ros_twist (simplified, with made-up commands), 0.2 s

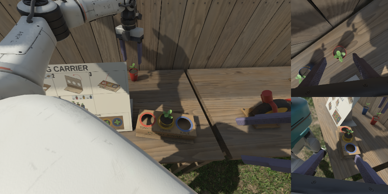R 380 -106 1007, -18 72 -67, 97 24 0, 100. L 557 450 965, 0 0 -100, 23 -97 0, 84. Base. Head 36 49. Camera 133 46 1303, 53 39 -75, 59 -81 0

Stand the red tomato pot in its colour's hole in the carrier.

right_twist: {linear: {x: 0.000, y: 0.000, z: 0.000}, angular: {x: 0.00, y: 0.00, z: 0.00}}
right_gripper: {position: 0.100}
left_twist: {linear: {x: 0.000, y: 0.000, z: -0.070}, angular: {x: 0.00, y: 0.00, z: 0.00}}
left_gripper: {position: 0.084}
cmd_vel: {linear: {x: 0.000, y: 0.000}, angular: {z: 0.00}}
head: {pan: 0.00, tilt: 0.00}
